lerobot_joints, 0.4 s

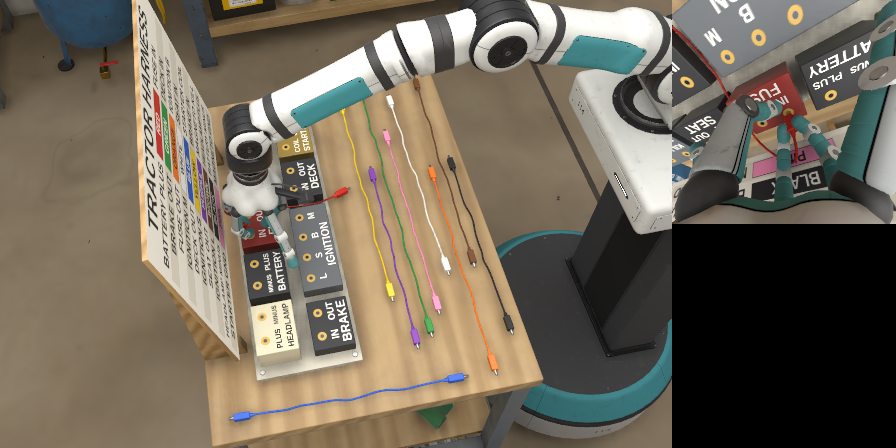R joints -1 61 52 1 62 -10, 801 14 96, 9 2 -100, 98 18 9, 20, tips 0 -18 147, 112 -36 129, 11 14 147, -11 15 147, -112 -37 130. Torso joints 745. Base. Camera 732 747 1171, -6 -55 -84, -98 18 -5
{"j1.pos": -0.7, "j2.pos": 61.0, "j3.pos": 51.8, "j4.pos": 1.0, "j5.pos": 61.7, "j6.pos": -9.9, "grip.pos": 13, "thumb_x.pos": 0.0, "thumb_y.pos": -17.6, "thumb_z.pos": 146.6, "index_x.pos": 112.4, "index_y.pos": -36.3, "index_z.pos": 129.3, "middle_x.pos": 10.7, "middle_y.pos": 14.3, "middle_z.pos": 146.8, "ring_x.pos": -11.3, "ring_y.pos": 15.0, "ring_z.pos": 146.9, "little_x.pos": -111.7, "little_y.pos": -36.5, "little_z.pos": 130.2, "t1.pos": 745.1, "forward.pos": 0.0, "left.pos": 0.0, "turn_left.pos": 0.0}

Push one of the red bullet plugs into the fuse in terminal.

{"j1.pos": -0.7, "j2.pos": 61.3, "j3.pos": 52.0, "j4.pos": 1.0, "j5.pos": 61.6, "j6.pos": -9.9, "grip.pos": 3, "thumb_x.pos": 0.0, "thumb_y.pos": -17.6, "thumb_z.pos": 146.6, "index_x.pos": 112.4, "index_y.pos": -36.2, "index_z.pos": 129.2, "middle_x.pos": -7.0, "middle_y.pos": 9.7, "middle_z.pos": 138.3, "ring_x.pos": 7.7, "ring_y.pos": 8.9, "ring_z.pos": 137.9, "little_x.pos": -113.3, "little_y.pos": -37.2, "little_z.pos": 128.5, "t1.pos": 744.9, "forward.pos": 0.0, "left.pos": -0.2, "turn_left.pos": 0.0}
